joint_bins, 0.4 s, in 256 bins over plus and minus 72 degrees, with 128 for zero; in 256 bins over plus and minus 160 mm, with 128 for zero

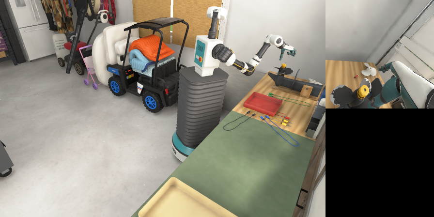R joints 57 -5 97 -14 -96 7, 638 -234 1120, 30 -4 -95, 93 -22 30, 95, tips 15 -7 124, 23 101 126, 6 104 126, -10 40 66, -22 39 59. Torso joints 310. Base. Camera -982 -1558 1784, 29 78 -55, 94 -34 0

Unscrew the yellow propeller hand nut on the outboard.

140 119 94 88 121 173 192 128 134 128 128 121 127 128 119 128 128 128 128 128 128 129 128 128 128 128
